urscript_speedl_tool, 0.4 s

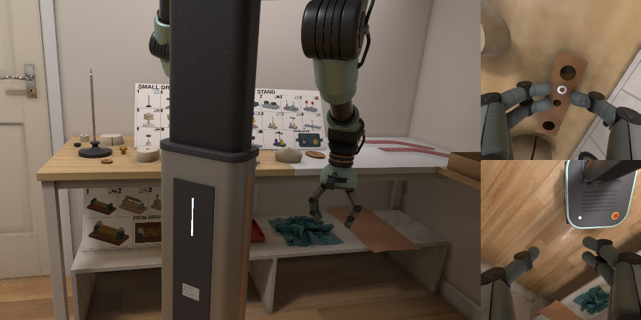R 263 384 855, 0 100 0, -89 0 45, 59, tips 0 -39 145, 12 38 146, -12 38 146. L -180 370 1452, 0 100 0, -47 0 88, 22, tips 0 20 129, 12 -19 130, -12 -19 130. Base. Camera 1151, 2 27 96, 100 -6 0

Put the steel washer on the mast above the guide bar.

speedl(in_tool([0.000, 0.000, 0.000, 0.00, 0.00, 0.00]), a=5) # right
rq_move(134) # right
set_thumb([0.000, 0.000, 0.000]) # right
set_index([0.000, 0.000, 0.000]) # right
set_middle([0.000, 0.000, 0.000]) # right
speedl(in_tool([0.003, 0.001, 0.000, 0.00, 0.00, 0.00]), a=5) # left
rq_move(208) # left
set_thumb([0.000, 0.000, 0.000]) # left
set_index([0.000, 0.000, 0.000]) # left
set_middle([0.000, 0.000, 0.000]) # left
set_base([0.000, 0.000, 0.000])
